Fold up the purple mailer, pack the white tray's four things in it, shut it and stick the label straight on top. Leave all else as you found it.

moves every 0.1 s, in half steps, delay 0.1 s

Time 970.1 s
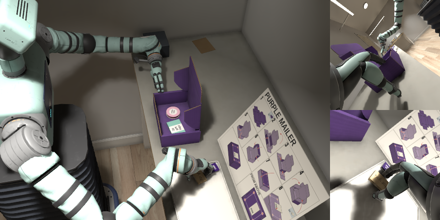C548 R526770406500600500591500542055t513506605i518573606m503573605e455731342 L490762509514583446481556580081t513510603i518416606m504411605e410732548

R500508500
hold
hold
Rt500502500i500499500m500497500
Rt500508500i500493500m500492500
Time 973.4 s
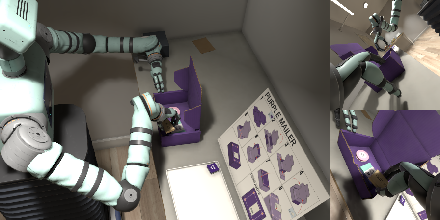C548 R501750452500600499586501551031t513518604i517561605m503561605e468728371 L490762509514583446480556580081t513510603i518415605m504410605e410732548

R541542561500524498500 Li500511502m500504501
R544558537500524498500
R530562516502516498500
R512558500
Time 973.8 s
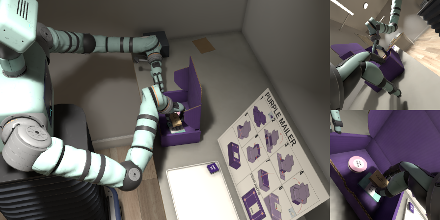C548 R509762462500600499593501536031t513518604i517561605m503561605e467730383 L490762509514583446481556580081t513510603i518415605m504410605e410732548

R503542496
R501524496
R500510498
hold
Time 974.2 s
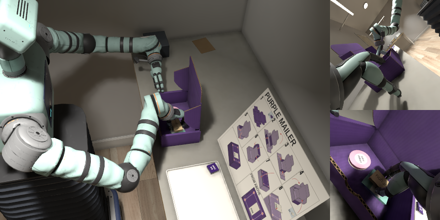C548 R509768462500600500593500536031t513518604i517561605m503561605e466732382 L490762509514583446480556580081t513510603i518415605m504410605e410732548

hold
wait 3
R499498496
R499498494
Lm500505502
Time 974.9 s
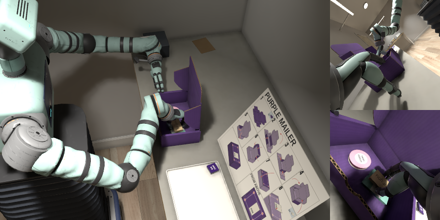C548 R509768462500600500593500536031t513518604i517561605m503561605e466732382 L490762509514583446481556580081t513510603i518415605m504410605e410732548

R500496498
hold
Rt500508499i500495499m500497500
Rt500503500i500498500m500499500
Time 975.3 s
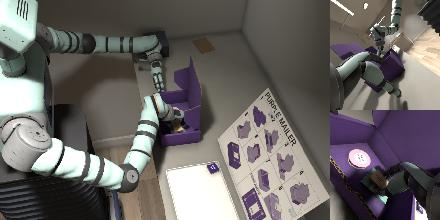C548 R509768462500600500593500536031t513518604i517561605m503561605e466732382 L490762509514583446481556580081t513510603i518415605m504410606e410732548

Rt500499500i500501500m500501500 Lm499505501
Rt500499500i500502500
Rt500498500i500502500m500502500
Rt500498500i500502500m500503500 Lm500505500
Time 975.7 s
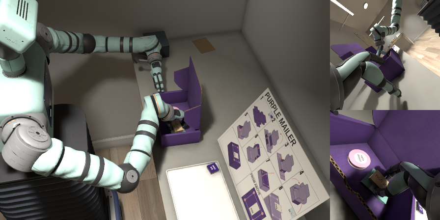C548 R509768462500600500593500536035t513516605i517563606m503562605e466732382 L490762509514583446481556580081t513510603i517415605m503410606e410732548

Rt500495500i500505500m500506500
Rt500494500i500506500m500506500
Rm500505500
hold
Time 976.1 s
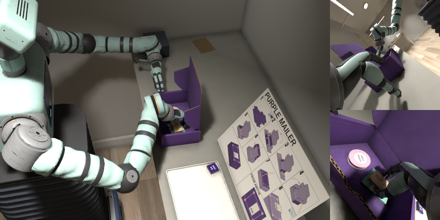C548 R509768462500600500593500536044t512511605i517568606m503568605e466732382 L490762509514583445481556580081t513510603i517415605m503410605e410732548

Lm500505501
hold
R498494498
R498486498
R498472498
